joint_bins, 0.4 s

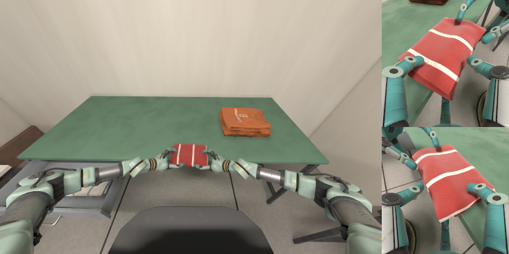R joints 47 42 -85 97 -148 16 -52, 522 -66 814, 49 70 -53, 64 -69 -32, 94, tips 0 -55 147, 48 28 147, -48 27 146. L joints 51 44 -90 95 -145 11 -50, 531 83 813, 48 -69 -53, -65 -69 31, 94, tips 0 55 146, 48 -28 147, -48 -28 146. Torso joints 421. Base. Head 0 42. Camera 109 0 1462, 74 0 -67, 0 -100 0

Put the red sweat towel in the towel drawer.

122 124 137 128 134 135 114 144 128 133 128 123 125 128 133 125 128 126 123 131 127 126 133 128 144 128 122 128 123 131 128 133 131 128 128 128 128 128 128 128
